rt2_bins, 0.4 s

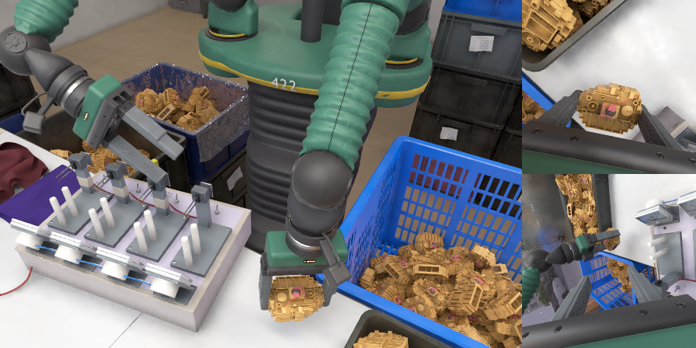R 560 -68 298, -4 81 -58, 2 -58 -81, 62. L 587 169 108, 1 -8 -100, 49 -87 7, 90. Camera 962 275 685, -71 -31 -63, -40 92 -1

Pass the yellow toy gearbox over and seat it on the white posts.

0 129 134 126 128 128 128 112 127 119 148 116 119 74 56
